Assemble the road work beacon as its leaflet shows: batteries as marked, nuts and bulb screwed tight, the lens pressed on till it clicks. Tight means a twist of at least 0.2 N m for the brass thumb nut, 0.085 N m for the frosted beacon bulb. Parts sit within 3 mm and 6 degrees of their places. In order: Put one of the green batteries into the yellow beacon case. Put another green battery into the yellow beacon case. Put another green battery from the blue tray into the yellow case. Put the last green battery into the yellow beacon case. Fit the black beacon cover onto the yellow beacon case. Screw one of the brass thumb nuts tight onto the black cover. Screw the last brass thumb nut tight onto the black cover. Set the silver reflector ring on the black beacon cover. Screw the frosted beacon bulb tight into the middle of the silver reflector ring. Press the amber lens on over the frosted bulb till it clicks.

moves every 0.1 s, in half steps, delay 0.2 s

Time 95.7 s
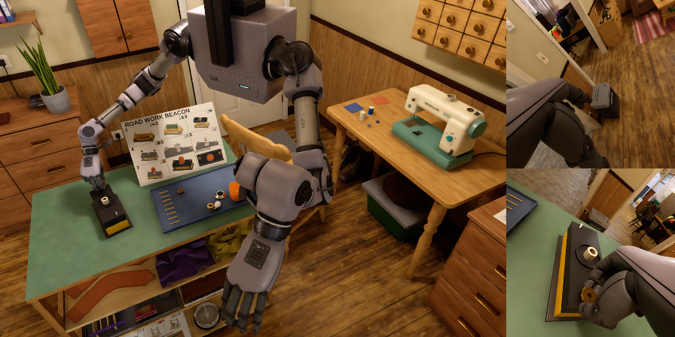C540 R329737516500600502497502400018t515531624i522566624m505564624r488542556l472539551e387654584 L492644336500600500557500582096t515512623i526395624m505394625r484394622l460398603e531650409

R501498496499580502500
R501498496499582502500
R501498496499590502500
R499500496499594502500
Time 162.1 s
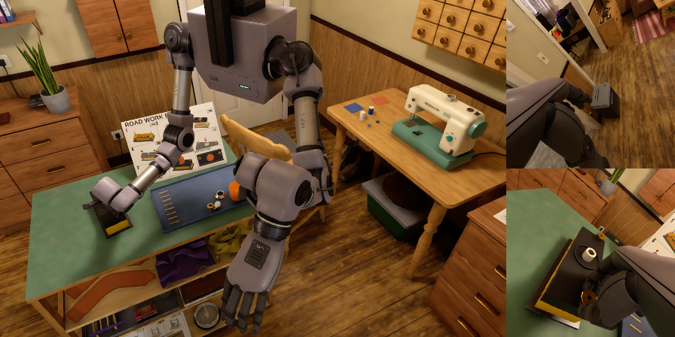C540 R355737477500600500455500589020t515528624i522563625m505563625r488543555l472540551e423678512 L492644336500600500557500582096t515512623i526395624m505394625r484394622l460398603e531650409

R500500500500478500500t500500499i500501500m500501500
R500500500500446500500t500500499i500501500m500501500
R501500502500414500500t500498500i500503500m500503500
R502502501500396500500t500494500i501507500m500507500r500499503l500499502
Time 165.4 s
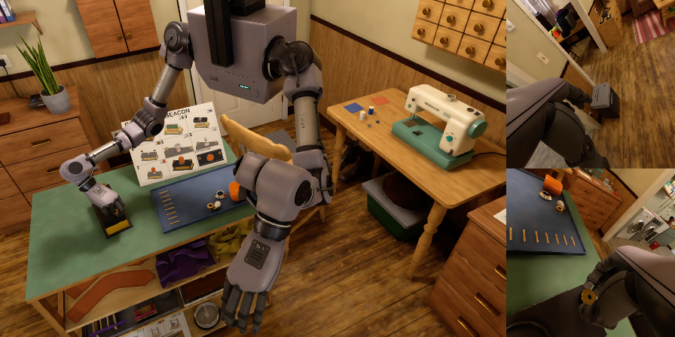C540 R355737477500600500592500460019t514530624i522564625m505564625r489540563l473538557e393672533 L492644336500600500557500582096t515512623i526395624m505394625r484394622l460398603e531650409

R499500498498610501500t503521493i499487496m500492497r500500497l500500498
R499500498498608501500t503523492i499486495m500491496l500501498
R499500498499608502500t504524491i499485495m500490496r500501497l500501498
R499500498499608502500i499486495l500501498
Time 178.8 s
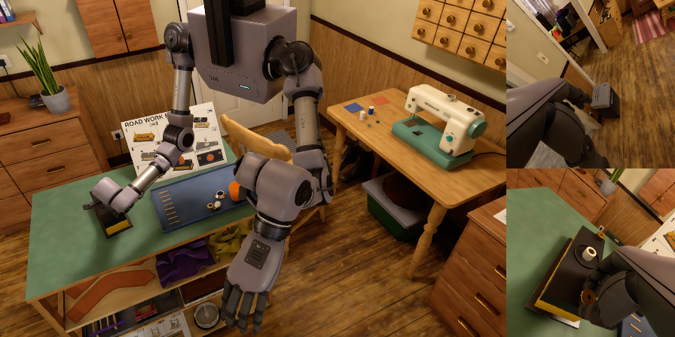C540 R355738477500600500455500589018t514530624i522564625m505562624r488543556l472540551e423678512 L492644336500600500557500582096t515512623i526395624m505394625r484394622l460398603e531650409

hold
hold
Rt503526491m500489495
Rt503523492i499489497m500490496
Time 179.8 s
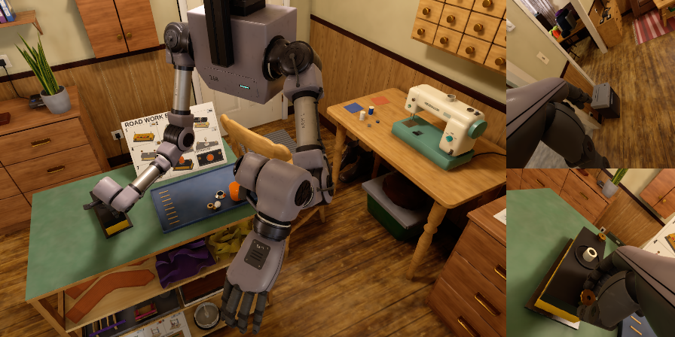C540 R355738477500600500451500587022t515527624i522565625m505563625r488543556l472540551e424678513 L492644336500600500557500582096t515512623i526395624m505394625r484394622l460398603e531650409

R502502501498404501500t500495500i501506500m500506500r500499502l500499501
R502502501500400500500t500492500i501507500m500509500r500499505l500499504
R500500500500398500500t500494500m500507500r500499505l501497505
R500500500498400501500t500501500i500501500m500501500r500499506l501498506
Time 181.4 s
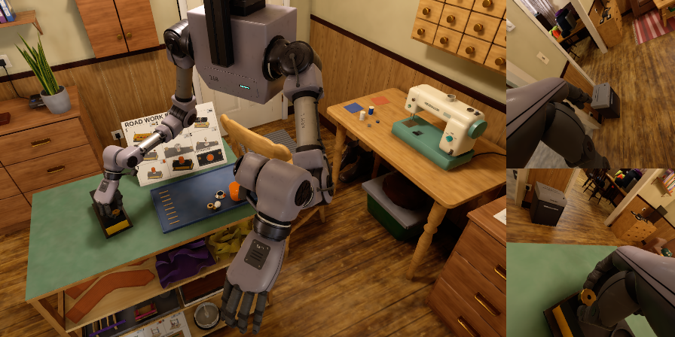C540 R355738477499600500459500409022t515527624i522565625m505563625r489540566l473537559e419681558 L492644336500600500557500582096t515512623i526395624m505394625r484394622l460398603e531650409

R499500498500540500500t501513497i499493499m500495499r500500497l500500497
R499500498500580500500t502515496i499492498m500494498r500500497l500500498
R499500498500606500500t502518494i499490497m500494497l500500498
R499500498501612502500t503521493i499489496m500492496r500500497l500500498
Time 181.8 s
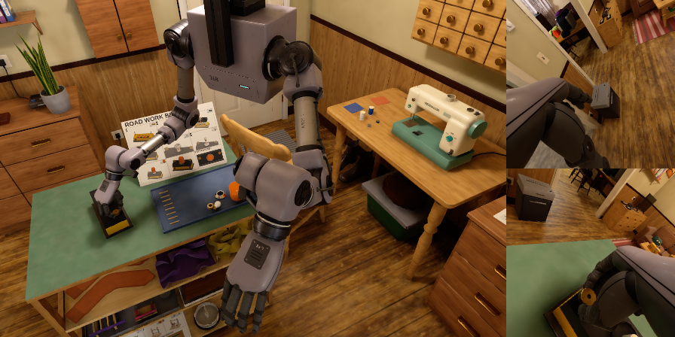C540 R356738477501600500434500425019t514529624i522564625m505563624r489540562l473537556e426682554 L492644336500600500557500582096t515512623i526395624m505394625r484394622l460398603e531650409

R499498498501582502500t504524491i499488496m500491496r500501497l500501498
R499498498501536502500t505525491i499488496l500501498
R498498501502510501500m500490496r500501498l500501498
Rt506525491r500501498
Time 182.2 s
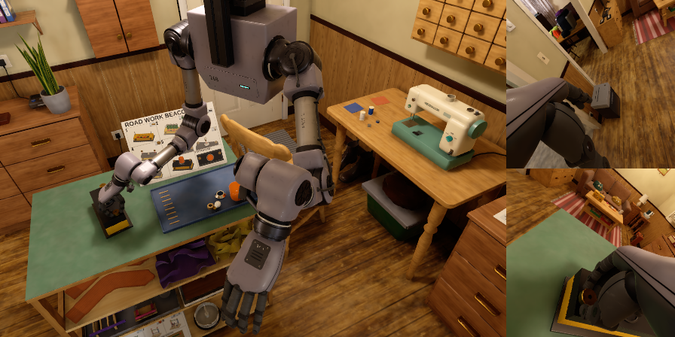C540 R356738477500600499404500471018t513530623i522563625m505563624r488541558l473538553e435684544 L492644336500600500557500582096t515512623i526395624m505394625r484394622l460398603e531650409

Rl500501499
Rt506526490i499487496m500490496r500501499l500501499
Rt507534485i499483494m500486494l500501499
R498500499500502500500t507535484l500501499
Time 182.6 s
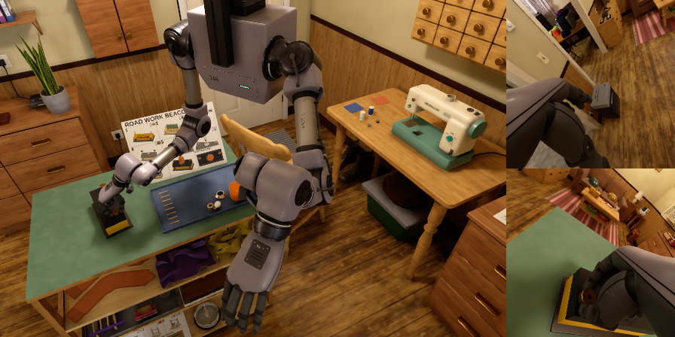C540 R356738477500600500404500472018t514530624i522564625m505563624r488542556l472539552e435684543 L492644336500600500557500582096t515512623i526395624m505394625r484394622l460398603e531650409

R498500499500518500500t507536484i498480493m500484493
R498498499500540500500t507537483
R498500499500554500500
R498500499500558500500
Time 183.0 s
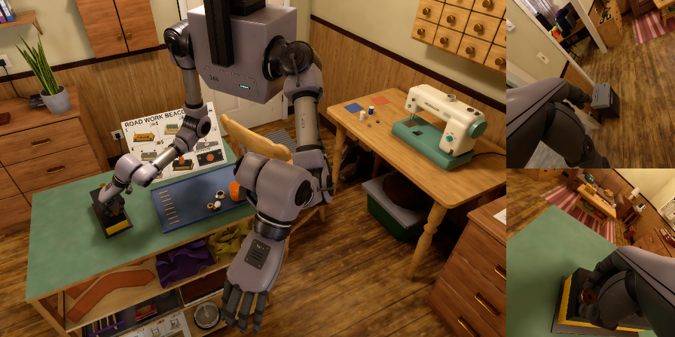C540 R356738477500600500401500484017t513530624i522563625m505562624r488543556l472540551e436684540 L492644336500600500557500582096t515512623i526395624m505394625r484394622l460398603e531650409

R498500499500560500500
R498500501500558500500t510538483
R498500501501544502500
Rt512538482
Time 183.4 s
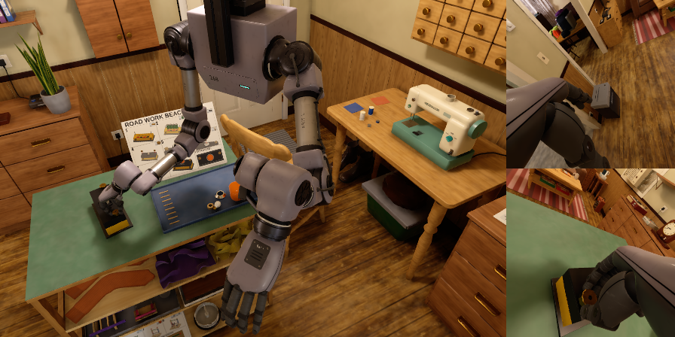C540 R355738476500600499403500525017t511530624i522562625m505562624r488543556l472540551e435683531 L492644336500600500557500582096t515512623i526395624m505394625r484394622l460398603e531650409

R498500501502506499500
hold
Rt513538482
hold
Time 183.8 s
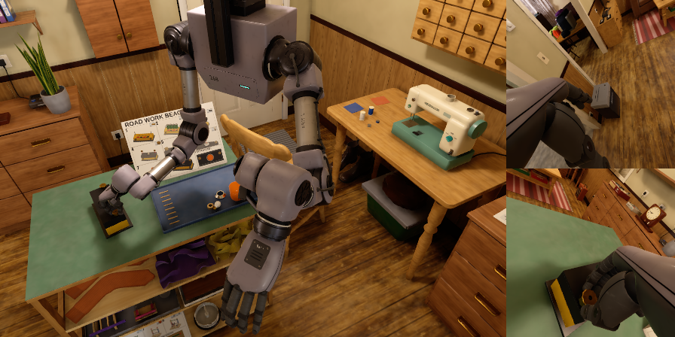C540 R355738476500600500406500533017t511530624i522562625m505562624r488543556l472540551e434683528 L492644336500600500557500582096t515512623i526395624m505394625r484394622l460398603e531650409

R498500501500518500500
R498500501500540500500t514538482
R498500501500538500500
R498498501500522500500
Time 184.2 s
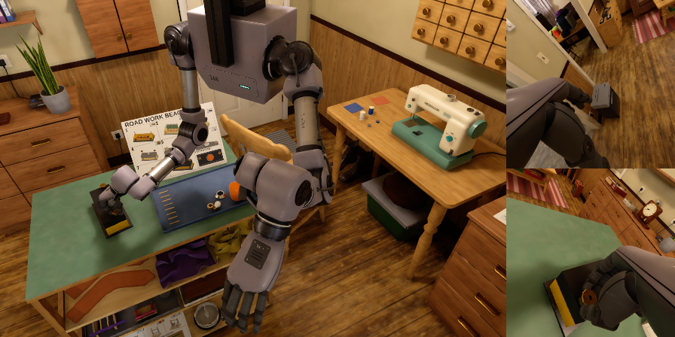C540 R355738477500600500410500544018t512529624i522562625m505562624r488543556l472540551e433682526 L492644336500600500557500582096t515512623i526395624m505394625r484394622l460398603e531650409

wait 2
R500500500t509527491i499488496m500489496
Rt502506499i500497499m500497499
Rt500499500i500501500m500500499
Rm500501500
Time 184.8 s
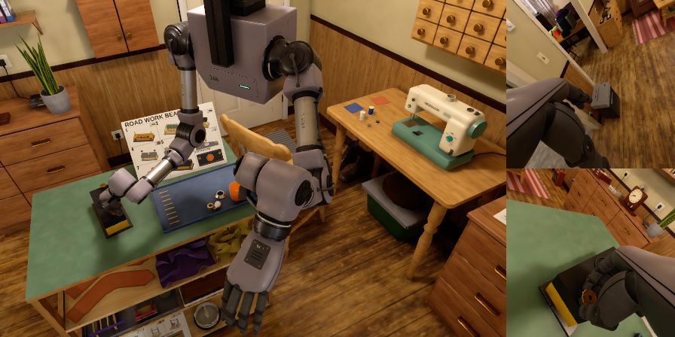C540 R355738477500600500415500552018t513529624i522562625m505563625r488543556l472540551e432682524 L492644336500600500557500582096t515512623i526395624m505394625r484394622l460398603e531650409

R500500500t501500500i500501500
R500498500500502500500t501500500i500501500m500501500
R500484500t501497500i500503500m500503500
R500468500500500500500t502494500i501508500m500508500r500499504l500499503
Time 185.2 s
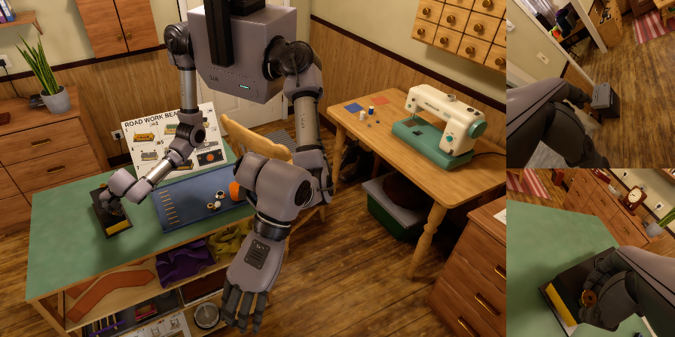C540 R355738477500600500415500553023t512526624i522564625m505565625r488543556l472540551e432682523 L492644336500600500557500582096t515512623i526395624m505394625r484394622l460398603e531650409

R500458500t502494500r500498506l500499504
R500460500t502497500r500498507l500499504
R500476500r500499505l500499505
Rr500499504
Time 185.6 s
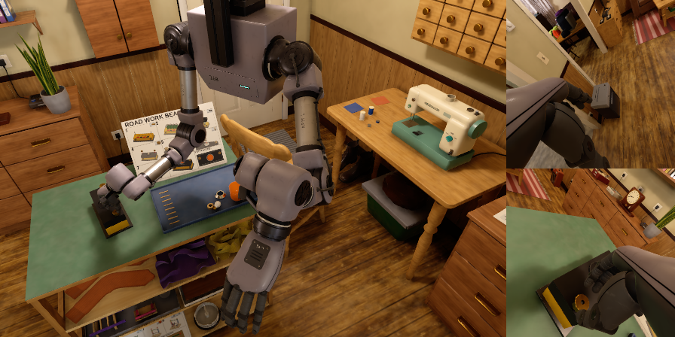C540 R355730477500600500415500553036t514520624i523572625m505572625r489541562l473539554e433682523 L492644336500600500557500582096t515512623i526395624m505394625r484394622l460398603e531650409

R500498500l500499504
Rt500501500
R500494500
R500472500
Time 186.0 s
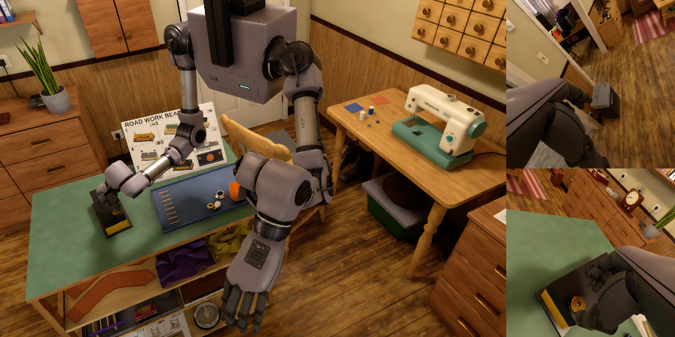C540 R355729477500600500415500553036t515521624i523572625m505572625r489540566l473538559e433682523 L492644336500600500557500582096t515512623i526395624m505394625r484394622l460398603e531650409

R500450500
R500458500
R500484500
hold
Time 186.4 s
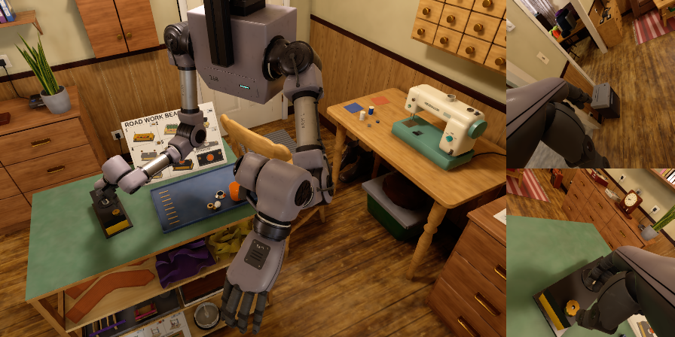C540 R355722477500600500415500553036t515521624i523572625m505572625r489540566l473538560e433682523 L492644336500600500557500582096t515512623i526395624m505394625r484394622l460398603e531650409

hold
B499500501
B491502510
B477505526
B461508543
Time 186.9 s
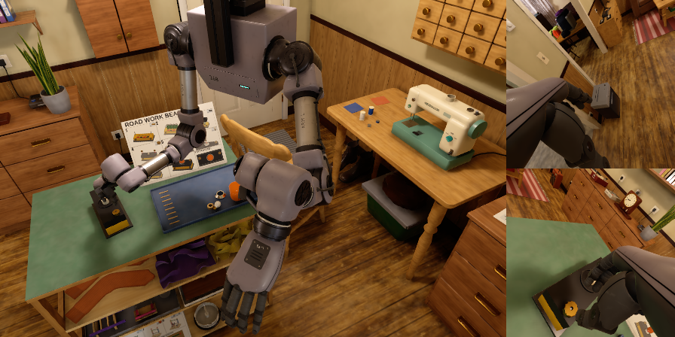C540 R355722476500600500415500553036t515521624i523572625m505572625r489540566l473538560e433682523 L492644336500600500557500582096t515512623i526395624m505394625r484394622l460398603e533650411

B450509556
B444509562
B446509560
B456508549
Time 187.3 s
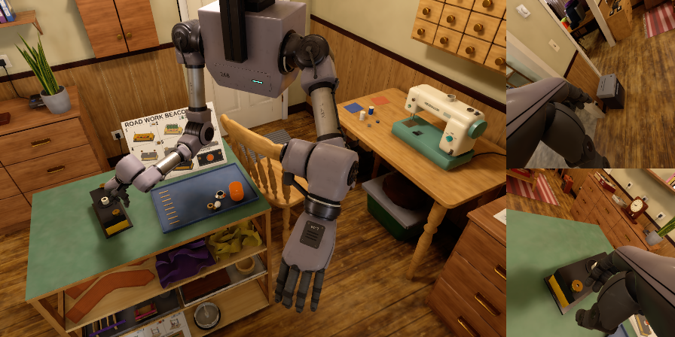C540 R374722471500600500409500541036t515521624i523572625m505572625r489540566l473538560e446682528 L528644350500600500546500589096t515512623i526395624m505394625r484394622l460398603e562650432

B470506534
B486502516
hold
hold
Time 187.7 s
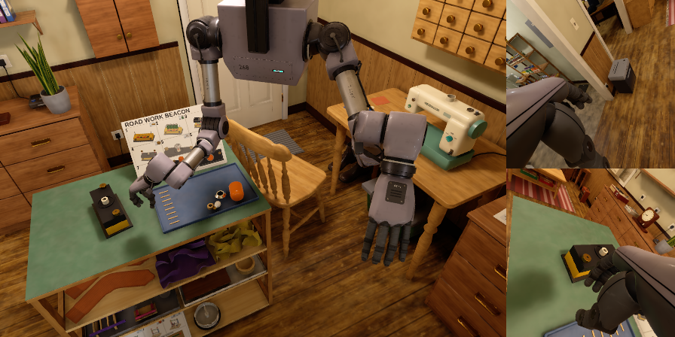C540 R393722470500600500404500529036t515521624i523572625m505572625r489540566l473538560e456682534 L561644369500600500534500594096t515512623i526395624m505394625r484394622l460398603e580650451

hold
hold
hold
hold
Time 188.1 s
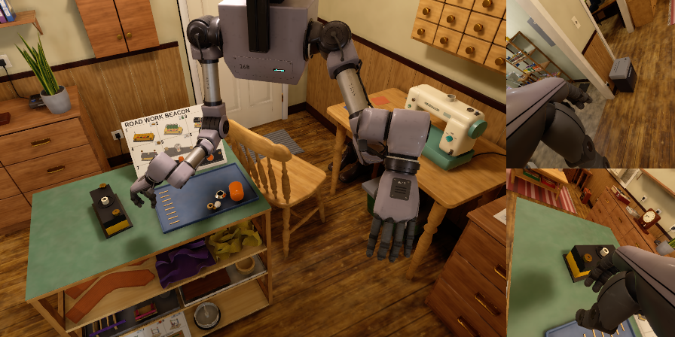C540 R392722470500600500404500529036t515521624i523572625m505572625r489540566l473538560e455682534 L560644369500600500534500594096t515512623i526395624m505394625r484394622l460398603e579650450

R510506508504488493500t500499500
R521512517507476486500i500501500m500501500
R526516522508470483500
R526516522510468483500t500498500i500502500m500502500
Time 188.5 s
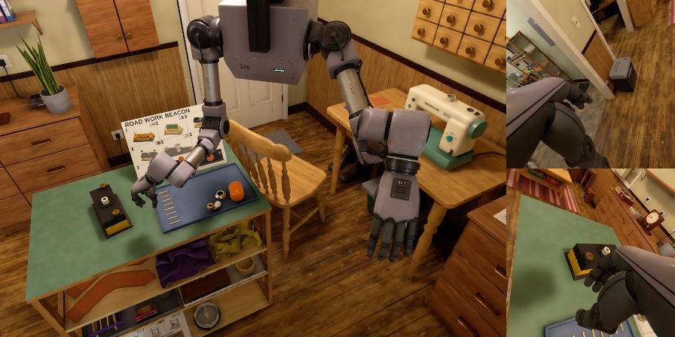C540 R394723471505600503402504521037t515521624i523573625m505573625r489540566l473538560e456682536 L560644369500600500534500594096t515512623i526395624m505394625r484394622l460398603e579650450

R526514520510468483500i500501500m500501500
R526514522508468483500i500501500m500501500
R528516522506468484500
R529516523506468484500t500499500i500501500m500501500
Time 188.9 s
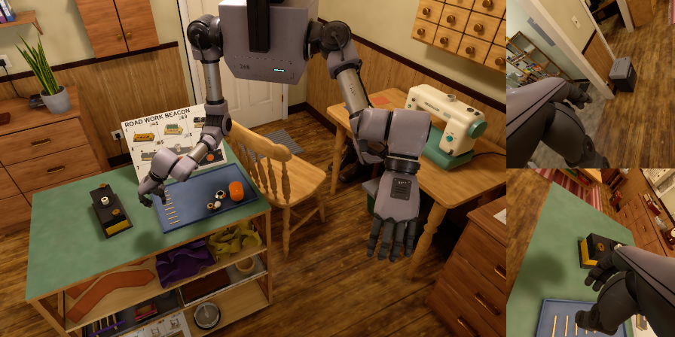C540 R400726476515598511401515499040t515519624i523574625m505574625r489540566l473538560e457683542 L560644369500600500534500594096t515512623i526395624m505394625r484394622l460398603e579650450

R529516523506468484500i500501500m500501500
R529516523507468486500t500498500i500502500m500502500
R529516523505468486500i500501500m500501500
R529516523503466487500i500501500m500501500
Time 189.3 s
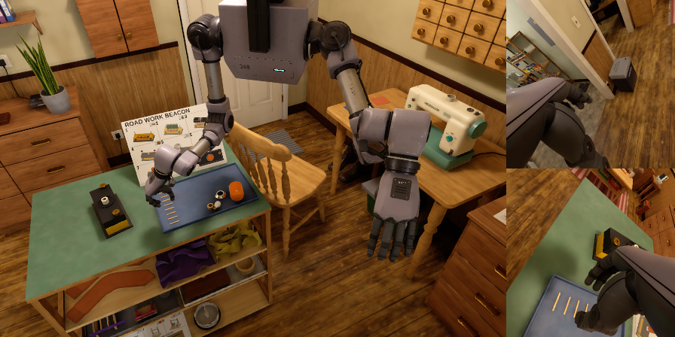C540 R407729481522595520406526477042t515518624i523575625m505576625r489540566l473538560e459684548 L560644369500600500534500594096t515512623i526395624m505394625r484394622l460398603e579650450

R527514526503466487500i500501500
R529516525503466487500t500499500m500501500
R531514525501466487500i500501500m500501500
R531514525501466487500t500498500i500501500m500502500
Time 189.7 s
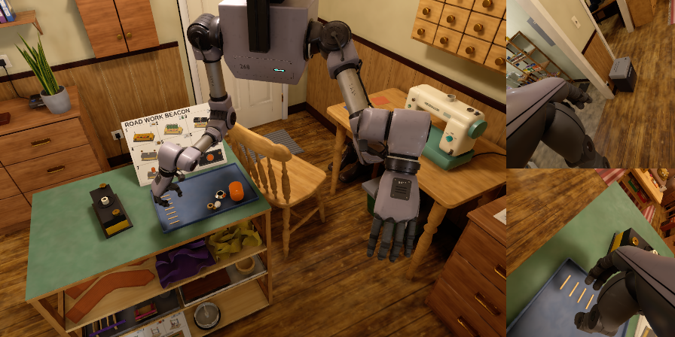C540 R413732487524593528417535456044t515517624i523577625m505577625r489540566l473538560e461684555 L560644369500600500534500594096t515512623i526395624m505394625r484394622l460398603e579650450

R529514525499466488500i500501500
R529514525499466488500i500501500
R529512525497466488500t500499500i500501500m500501500
R531510523497466488500t500499500i500502500m500501500
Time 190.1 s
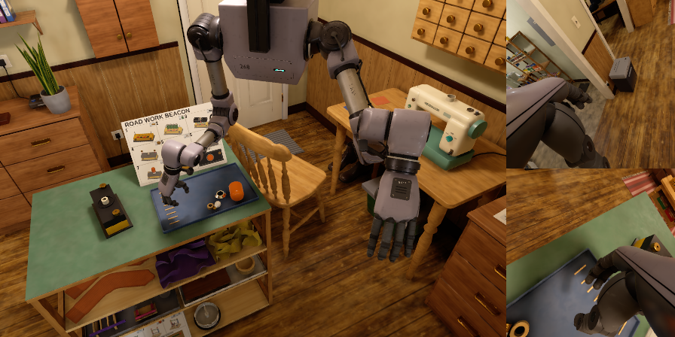C540 R419735492524591535434542437047t515516624i523578625m505578625r489540566l473538560e463683561 L560644369500600500534500594096t515512623i526395624m505394625r484394622l460398603e579650450

R529510525496466491500t500499500
R529512525494464491500t500498500m500501500
R529512525494464491500i500501500m500501500
R529510523494466491500i500501500m500501500
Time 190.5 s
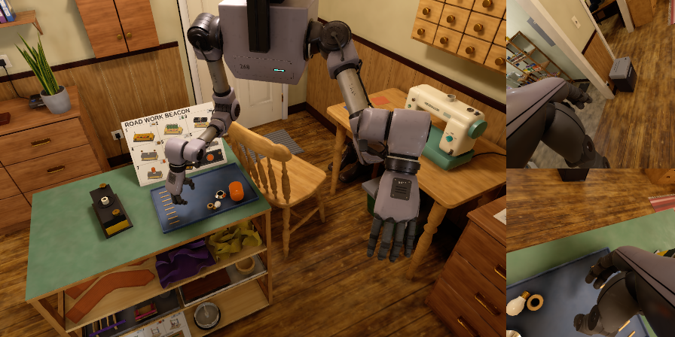C540 R425738498521590537455543422050t515515624i523579625m505579625r489540566l473538560e465682569 L560644369500600500534500594096t515512623i526395624m505394625r484394622l460398603e579650450

R531510525492466492500t500499500i500502500m500501500
R531510525490466492500t500499500m500501500
R531508523490466494500t501498500m500502500
R529508523490466494500i500501500
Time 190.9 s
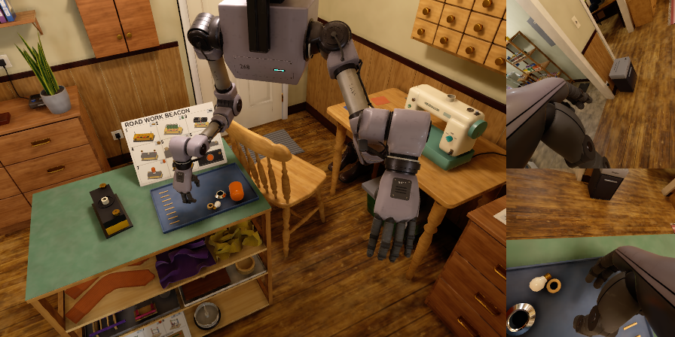C540 R431740503516591537478540411053t514513624i524581625m505581625r489540566l473538560e467680576 L560644369500600500534500594096t515512623i526395624m505394625r484394622l460398603e579650450

R529506523488466495500t500498500i500501500
R529506523486466495500i500501500m500501500
R530506521484466496500i500502500m500501500
R530508521484468496500t500499500m500502500
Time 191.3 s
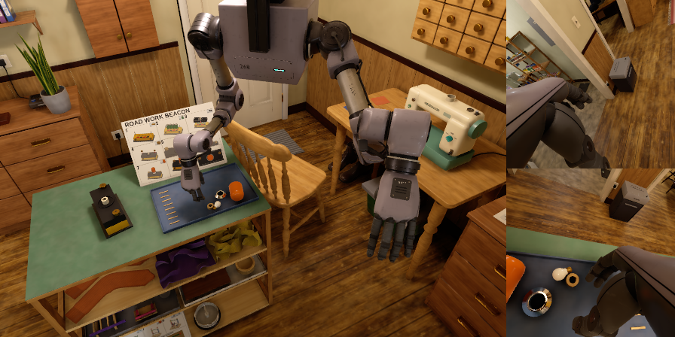C540 R437741507510594533503533405056t515511624i524582625m505582625r489540566l473538560e469677583 L560644369500600500534500594096t515512623i526395624m505394625r484394622l460398603e579650450

R528508522485468498500t500499500
R528506520483470498500t500498500i500501500
R529506517481470499500m500501500
R530508519481470499500
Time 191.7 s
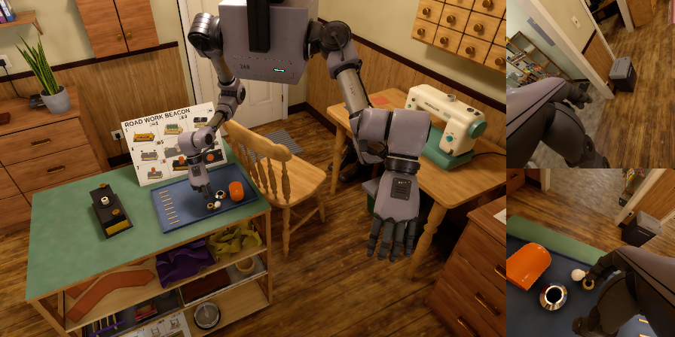C540 R443743511505597523526521406059t515510624i524584625m505584625r489540566l473538560e471674590 L560644369500600500534500594096t515512623i526395624m505394625r484394622l460398603e579650450

R529510517479470499500
R529510515480470501500i500501500
R527510518478472502500
R527508516480474501500
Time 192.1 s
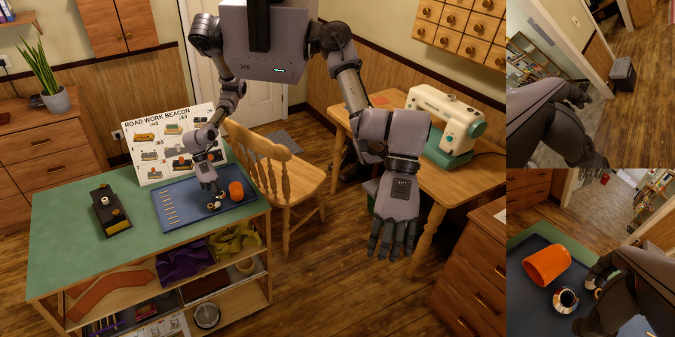C540 R449745514501599510546508412060t515509624i524584625m505585625r489540566l473538560e472671596 L560644369500600500534500594096t515512623i526395624m505394625r484394622l460398603e579650450

R515506510485484500500
R507502502494494500500
hold
R500500500
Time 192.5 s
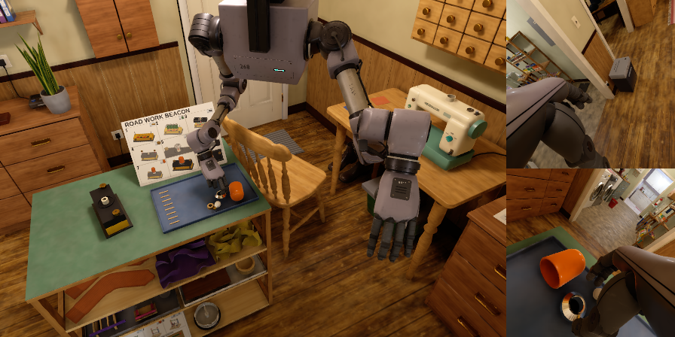C540 R453746516500600500557500418061t515509624i524585625m505585625r489540566l473538560e472668600 L560644369500600500534500594096t515512623i526395624m505394625r484394622l460398603e579650450

hold
hold
R499500498
hold
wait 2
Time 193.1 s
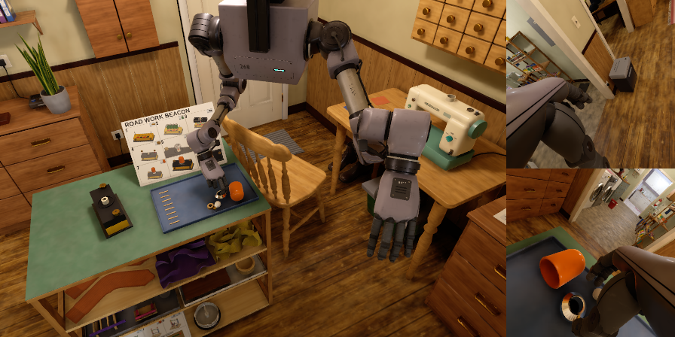C540 R453746516500600500556500417061t515509624i524585625m505585625r489540566l473538560e472668600 L560644369500600500534500594096t515512623i526395624m505394625r484394622l460398603e579650450

R498520501
R498538501502498499500
R500544500
R502540499
R500532500
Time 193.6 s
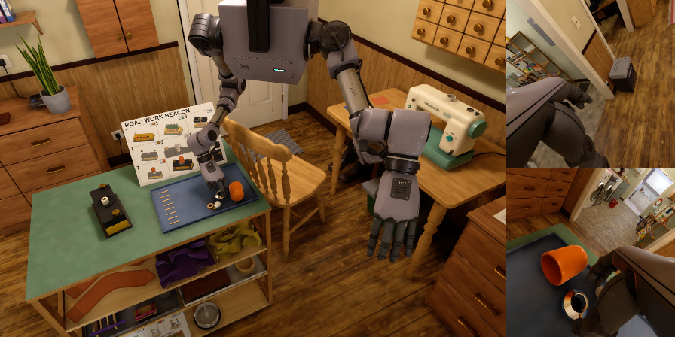C540 R452751516500600501557500418061t515509624i524585625m505585625r489540566l473538560e471670598 L560644369500600500534500594096t515512623i526395624m505394625r484394622l460398603e579650450

R501522502t500502500i500498500m500498500
R500512500500502500500t500505500i500495500m500495500
hold
Rt500505500i500495500m500495500
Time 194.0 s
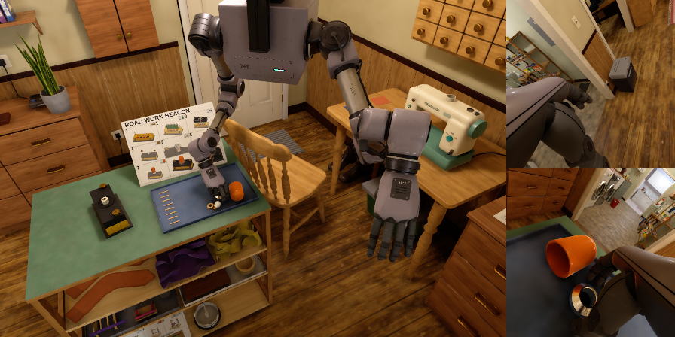C540 R452757516500600501557500418059t515510624i524584625m505584625r489540566l473538560e470671596 L560644369500600500534500594096t515512623i526395624m505394625r484394622l460398603e579650450

Rt500504500i500495500m500495500
Rt500504500i500495500m500495500
Rt500504500i500495500m500495500
Rt500504500i500495500m500495500
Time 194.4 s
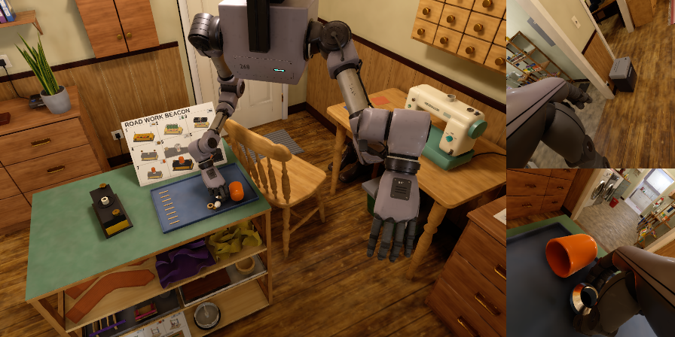C540 R452757516500600500557500417047t515515624i523578625m505578625r489540566l473538560e470671596 L560644369500600500534500594096t515512623i526395624m505394625r484394622l460398603e579650450

R501502502500498500500t501500500i500495500m500495500
Rt500502500i500499500m500499500
Rt500507499i500498499m500499499r500500499l500500499
Rt500512498i500496499m500498499r500500497l500500497
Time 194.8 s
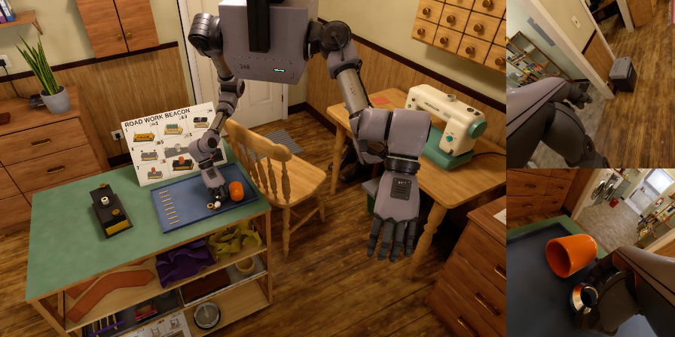C540 R452757516500600500557500418043t515516625i523574626m505573625r489540566l473538560e470671596 L560644369500600500534500594096t515512623i526395624m505394625r484394622l460398603e579650450

Rt501513498i500495499m500496499
R499498498i500494499m500494499r500500497
R499482498r500500497l500500498
R496464499l500500498
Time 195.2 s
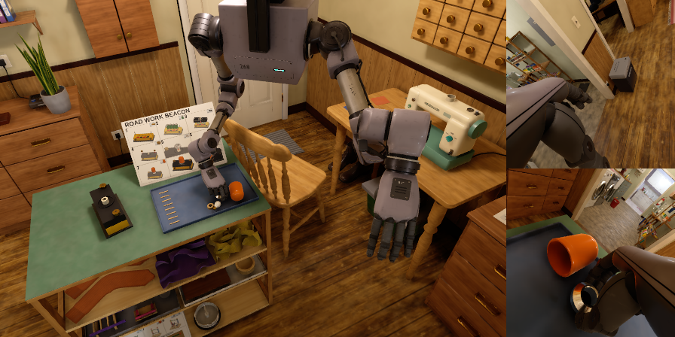C540 R452757516500600501557500418041t515518624i523575625m505574625r489540563l473538557e470671596 L560644369500600500534500594096t515512623i526395624m505394625r484394622l460398603e579650450

R483456498500502500500r500500497l500500498
R465458495r500501497l500500498
R441460487500504500500
R421466483500506500500r500501498l500501498
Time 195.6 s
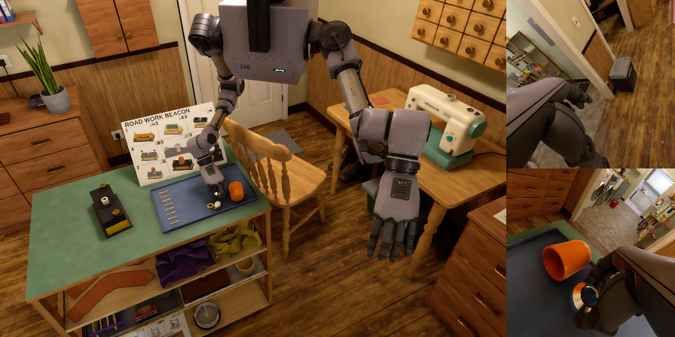C540 R450750515500600501557500417041t515518624i523575625m505573625r489540560l473538555e467670599 L561644369500600500534500594096t515512623i526395624m505394625r484394622l460398603e579650450

R404474482501508502500
R394478480501508502500
R394480480500508500500r500501499l500501499
R394480480498508501500
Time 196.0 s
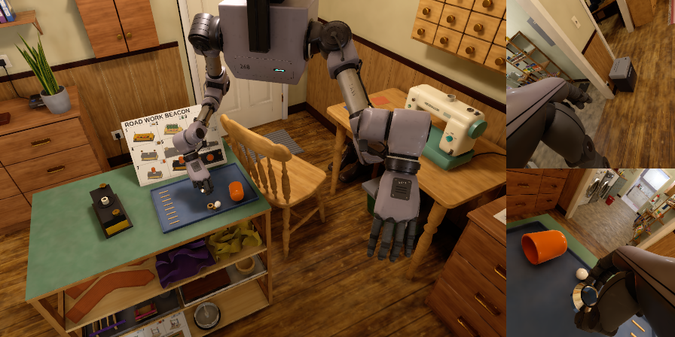C540 R433743512500600501553501415041t515518624i523575625m505573625r488541557l473539553e443669601 L560644369500600500534500594096t515512623i526395624m505394625r484394622l460398603e579650450

R391480479498508501500
R391478479500508500500
R394478480500506500500
R394480480501506502500
